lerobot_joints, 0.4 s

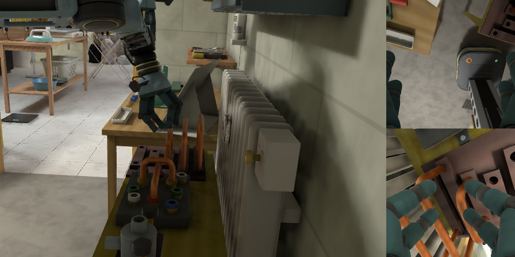R joints 96 3 -110 78 -99 82 119, 523 -11 837, 27 -25 -93, -69 62 -37, 28, tips 19 -22 131, 19 22 131, -19 22 131, -19 -22 131. L joints 122 50 -108 84 -71 99 -57, 513 289 1038, 0 0 -100, 0 -100 0, 112, tips 19 66 131, 19 -66 131, -19 -66 131, -19 66 131. Torso joints 620. Base. Camera 312 -932 1119, 29 91 -30, 96 -28 6
{"right_j1.pos": 96.5, "right_j2.pos": 3.2, "right_j3.pos": -109.9, "right_j4.pos": 78.1, "right_j5.pos": -99.1, "right_j6.pos": 82.5, "right_j7.pos": 118.8, "right_grip.pos": 25, "right_thumb_x.pos": 18.7, "right_thumb_y.pos": -22.3, "right_thumb_z.pos": 130.9, "right_index_x.pos": 18.6, "right_index_y.pos": 22.4, "right_index_z.pos": 131.4, "right_middle_x.pos": -18.6, "right_middle_y.pos": 22.1, "right_middle_z.pos": 131.1, "right_ring_x.pos": -18.6, "right_ring_y.pos": -21.9, "right_ring_z.pos": 131.0, "left_j1.pos": 121.7, "left_j2.pos": 49.5, "left_j3.pos": -108.1, "left_j4.pos": 84.0, "left_j5.pos": -70.7, "left_j6.pos": 98.6, "left_j7.pos": -57.3, "left_grip.pos": 100, "left_thumb_x.pos": 18.6, "left_thumb_y.pos": 66.1, "left_thumb_z.pos": 131.0, "left_index_x.pos": 18.6, "left_index_y.pos": -66.1, "left_index_z.pos": 131.0, "left_middle_x.pos": -18.6, "left_middle_y.pos": -66.1, "left_middle_z.pos": 131.0, "left_ring_x.pos": -18.6, "left_ring_y.pos": 66.1, "left_ring_z.pos": 131.0, "t1.pos": 619.9, "forward.pos": 0.0, "left.pos": 0.0, "turn_left.pos": 0.0}

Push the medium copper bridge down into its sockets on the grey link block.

{"right_j1.pos": 96.0, "right_j2.pos": -0.2, "right_j3.pos": -110.1, "right_j4.pos": 75.3, "right_j5.pos": -101.3, "right_j6.pos": 75.3, "right_j7.pos": 101.8, "right_grip.pos": 25, "right_thumb_x.pos": 18.7, "right_thumb_y.pos": -22.2, "right_thumb_z.pos": 131.0, "right_index_x.pos": 18.6, "right_index_y.pos": 22.2, "right_index_z.pos": 131.4, "right_middle_x.pos": -18.6, "right_middle_y.pos": 22.0, "right_middle_z.pos": 131.2, "right_ring_x.pos": -18.6, "right_ring_y.pos": -21.8, "right_ring_z.pos": 131.1, "left_j1.pos": 121.7, "left_j2.pos": 49.5, "left_j3.pos": -108.1, "left_j4.pos": 84.0, "left_j5.pos": -70.7, "left_j6.pos": 98.6, "left_j7.pos": -57.3, "left_grip.pos": 100, "left_thumb_x.pos": 18.6, "left_thumb_y.pos": 66.1, "left_thumb_z.pos": 131.0, "left_index_x.pos": 18.6, "left_index_y.pos": -66.1, "left_index_z.pos": 131.0, "left_middle_x.pos": -18.6, "left_middle_y.pos": -66.1, "left_middle_z.pos": 131.0, "left_ring_x.pos": -18.6, "left_ring_y.pos": 66.1, "left_ring_z.pos": 131.0, "t1.pos": 619.9, "forward.pos": 0.0, "left.pos": 0.0, "turn_left.pos": 0.0}
